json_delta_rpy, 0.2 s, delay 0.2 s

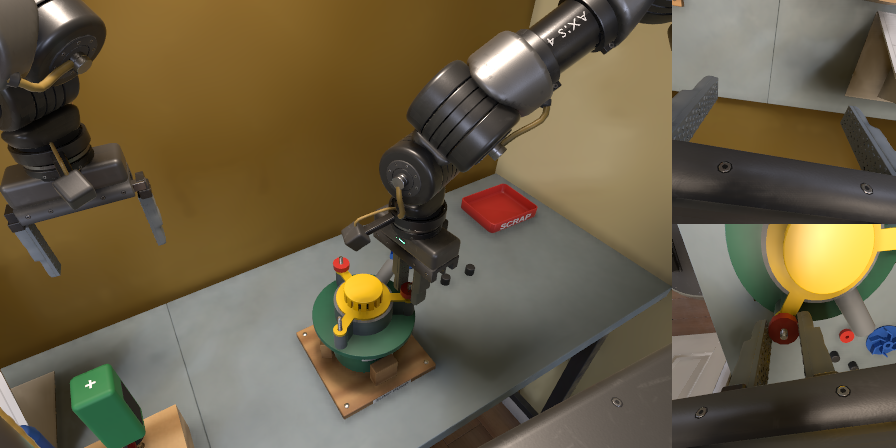R 409 -15 961, 0 0 -100, 98 21 0, 25. L 532 343 1087, 0 0 -100, 0 100 0, 110. Camera 70 231 1432, 71 -29 -65, -41 -91 -4

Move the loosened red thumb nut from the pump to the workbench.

{"right": {"position": {"x": -0.7, "y": 0.1, "z": 2.2}, "rotation": {"roll": 0.0, "pitch": 0.2, "yaw": 24.7}, "grip": 0.00}}
